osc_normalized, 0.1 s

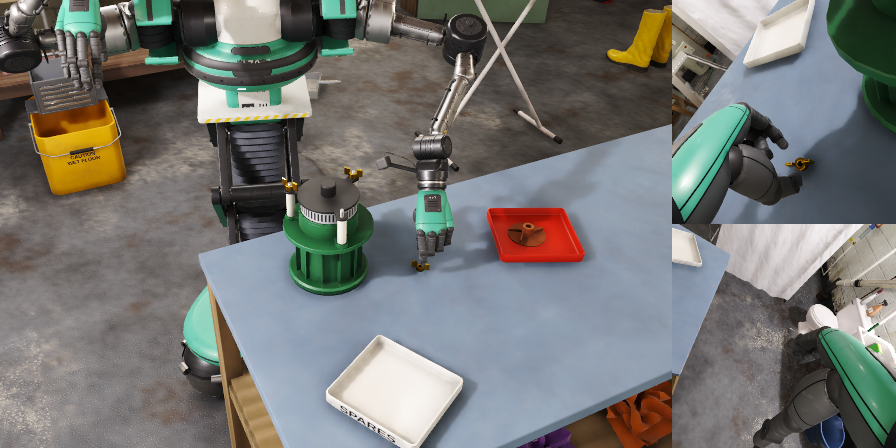R 362 -283 1241, 1 -1 -100, 100 0 1, 96, tips 15 -12 123, 21 106 124, 4 106 125, -13 107 122, -28 104 102. L 526 324 866, 0 0 -100, -99 13 0, 19, tips 15 -23 124, 15 -71 125, 6 -43 74, -10 -41 66, -21 -39 59. Base. Camera 1574 -8 1782, -78 11 -61, 13 99 1

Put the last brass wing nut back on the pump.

[0.000, 0.000, 0.000, 0.000, 0.000, 0.000, -1.00, 0.000, 0.000, 0.000, 0.000, 0.000, 0.000, 0.000, 0.000, 0.000, 0.000, 0.000, 0.000, 0.000, 0.000, 0.000, 0.003, 0.001, -0.053, 0.000, -0.009, -0.027, 0.60, 0.000, 0.000, 0.000, 0.000, 0.000, 0.000, 0.000, 0.000, 0.000, 0.000, 0.000, 0.000, 0.000, 0.000, 0.000, 0.000, 0.000, 0.000]
